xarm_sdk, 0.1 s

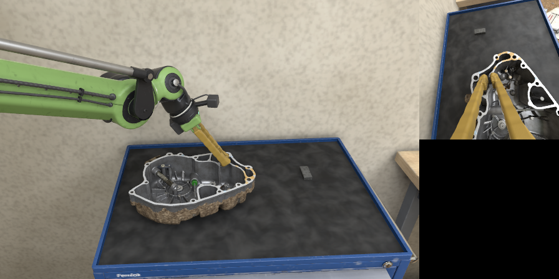R 653 487 94, 53 5 -85, 10 -100 0, 6. Camera 607 -239 630, 1 84 -55, 100 -3 -2
arm.set_servo_cartesian([652.7, 487.3, 94.0, -180.0, -32.2, 5.5])
arm.set_gripper_position(53)

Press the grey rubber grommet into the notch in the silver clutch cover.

arm.set_servo_cartesian([653.0, 487.2, 90.9, -179.9, -32.2, 5.5])
arm.set_gripper_position(0)
